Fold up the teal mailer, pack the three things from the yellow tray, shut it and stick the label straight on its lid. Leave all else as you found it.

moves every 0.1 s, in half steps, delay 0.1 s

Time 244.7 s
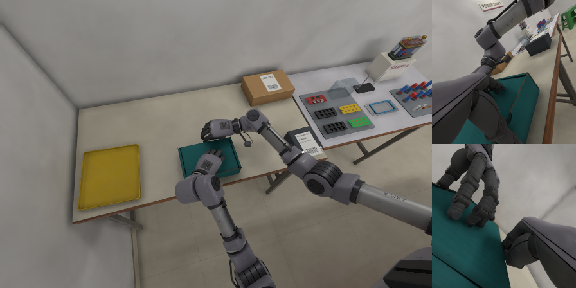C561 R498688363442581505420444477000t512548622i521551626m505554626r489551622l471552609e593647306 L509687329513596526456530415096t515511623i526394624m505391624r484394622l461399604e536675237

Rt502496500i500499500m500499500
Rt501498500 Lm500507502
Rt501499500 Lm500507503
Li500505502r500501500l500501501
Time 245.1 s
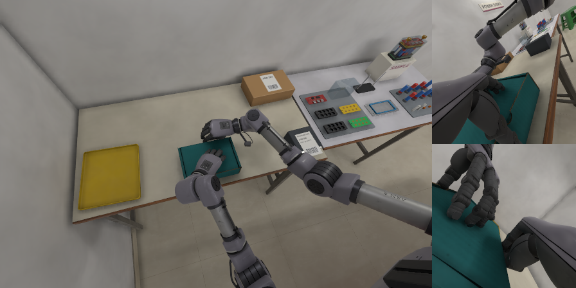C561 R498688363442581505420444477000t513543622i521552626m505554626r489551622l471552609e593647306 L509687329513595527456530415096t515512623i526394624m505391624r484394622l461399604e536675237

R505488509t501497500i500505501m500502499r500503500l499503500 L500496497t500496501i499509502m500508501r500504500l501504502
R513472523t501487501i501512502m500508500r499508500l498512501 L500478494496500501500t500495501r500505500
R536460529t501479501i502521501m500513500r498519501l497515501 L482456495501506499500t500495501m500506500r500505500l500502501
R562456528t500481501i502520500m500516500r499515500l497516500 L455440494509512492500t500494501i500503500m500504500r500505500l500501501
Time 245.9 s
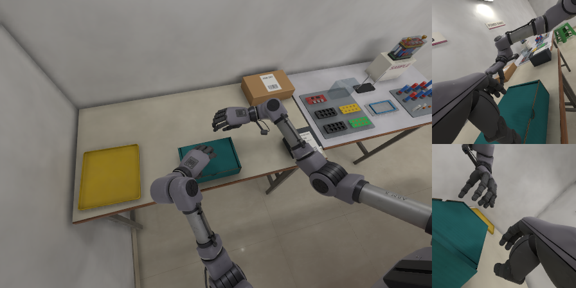C561 R516677372442581505420445477037t514520624i523573627m505572626r487570622l467572609e603654308 L497671326524591534448541425082t515502624i525406625m505403625r485404622l462405607e513669234

R593466493 L466472495510508494500t500495500m500505500r500505500l501503501
R584462477t501501500m500500499 L490490498t500496500i500504500m500505500r500505500l501504501
R572464473 L500500500501500499500t500496500i500505500m500505500r500505500
R557470477 Lt500496500i500505500m500505500r500505500l501504501
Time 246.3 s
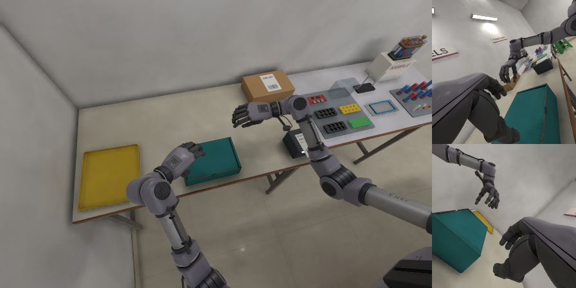C561 R536669371442581505420445477037t515521624i523573626m505573626r487573621l466573609e617663307 L489664325531587539446550432071t515496624i524412625m505409625r485410622l463410609e502664231

R531482486 Lt500496500i500505500m500505500r500505500l501507501
R510492496 Lt500496500i500505500m500505500r500505500
Lt500496500i500505500m500505500r500505500l501505500
Lt500496500i500505500m500505500r500505500l501503500
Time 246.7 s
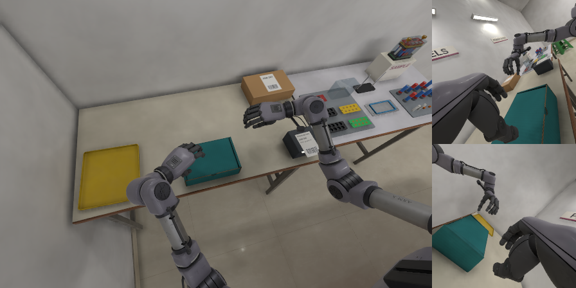C561 R544664368442581505420445477037t515521624i523573626m505573625r487573621l466573609e624666306 L489664325531586539446550432060t515492624i524418625m505416625r486416621l464417610e502664231

Lt500496500i500505500m500505500r500505500l501503500
Lt500496500i500505500m500505500r500505500l501504500
Lt500496500i500505500m500505500r500505500
Lt500496500i500505500m500505500r500505500l501503500
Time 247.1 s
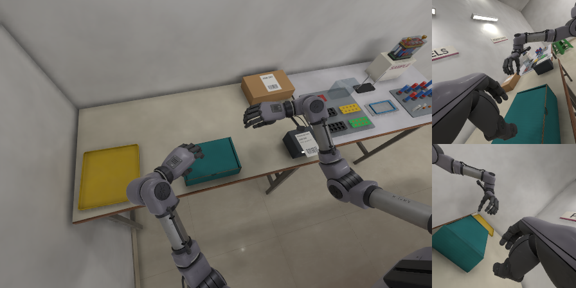C561 R544664368442581505420444477037t515521624i523573626m505573625r487573621l466573609e624666306 L489665325531586539446550432049t515487624i523425625m505422625r487423622l465422610e502664231

Lt500495500i500505500m500505500r500505500l501504500
Lt500495500i500505500m500505500r500505500
Lt500495500i500505500m500505500r500505500l501504500
Lt500495500i500505500m500505500r500505500l501504500
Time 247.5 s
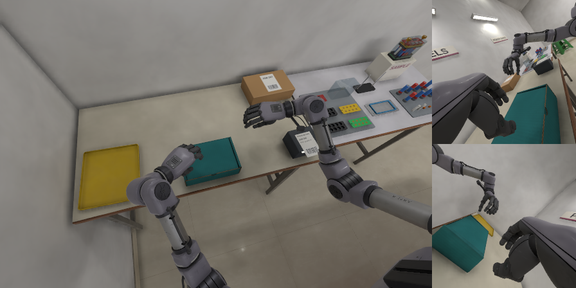C561 R544664368442581505420444477037t515521624i523573626m505573625r487573621l466573609e624666306 L489665325531586539446550432037t515481624i522431625m505429625r487429622l466426610e502664231

Lt499495500i500505500m500505500r500505500l501504500
Lt499495500i500505500m500505500r500505500l501504500
Lt500495500i499505500m500505500r500505500l501505500
Lt500495500i499505500m500505500r500505500l501505500
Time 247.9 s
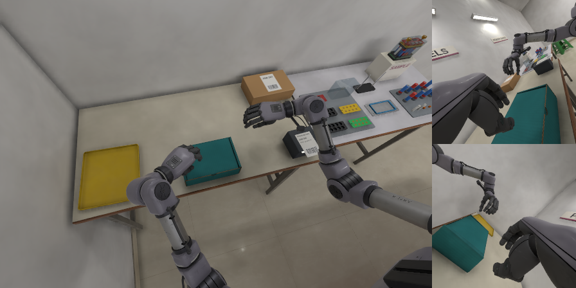C561 R544664368442581505420444477037t515521624i523573626m505573625r487573621l466573609e624666306 L489665325531586539446550432024t515476625i522437625m505435625r488436622l467431610e502664231

Lt500495500i499506500m500505500r500505500l501506500
Lt500495500i499506500m500505500r500505500l501506500
Lt500495500i499506500m500505500r500505500l501506500
Lt500494500i500505500m500505500r500505500l501506500
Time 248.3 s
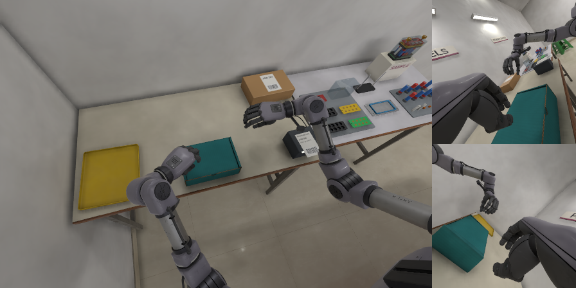C561 R544664368442581505420444477037t515521624i523573626m505573625r487573621l466573609e624666306 L489665325531586539446550432012t515469625i521444626m505441625r488442622l469438610e502664231

Lt500494500m500505500r500505500l501506500
Lt500494500i500502499m500505500r500504500l501506499
Lt500494500 B495505500
Lt500494500 B485515500
